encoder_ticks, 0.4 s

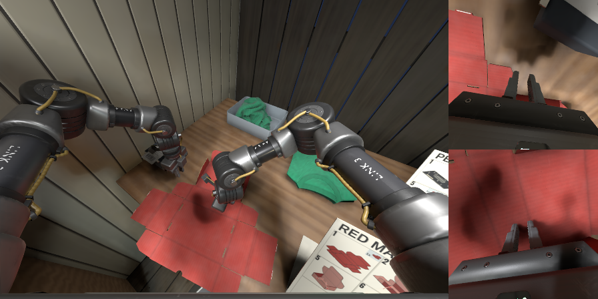R joints 83 -3 -118 104 -62 -33 128, 443 14 19, 33 13 -94, 88 -41 25, 19. L joints 93 20 -123 86 -58 4 43, 554 199 48, 1 0 -100, 92 -40 1, 20. Torso joints 848. Base. Head 0 48. Camera 127 -1 663, 68 0 -74, 0 -100 0
2996,2015,701,3229,1347,1669,3501,19,3101,2271,648,3030,1390,2094,2543,20,848,0,0,2048,2048,2590

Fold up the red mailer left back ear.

2987,2016,694,3216,1357,1666,3487,20,3082,2354,629,3123,1416,2026,2509,20,847,0,0,2048,2048,2590
